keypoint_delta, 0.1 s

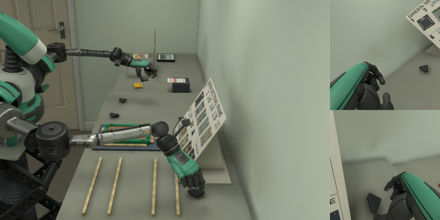R 105 703 959, 20 97 17, 65 0 -76, 38, tips 15 10 125, 15 83 126, 6 44 75, -10 40 66, -22 39 59. L -64 597 1703, 46 89 -4, -88 46 8, 10, tips 18 -29 106, 18 -65 108, 6 -44 74, -10 -41 66, -21 -39 60. Base. Camera 760, 1 41 91, 100 -2 0

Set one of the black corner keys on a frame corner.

R500506503498501503504501496t500499500i500499500m500500500r500499499l500500499 L500500500496503500504499499t500500500i500499500m500500500r500500499l500500500 B500500500
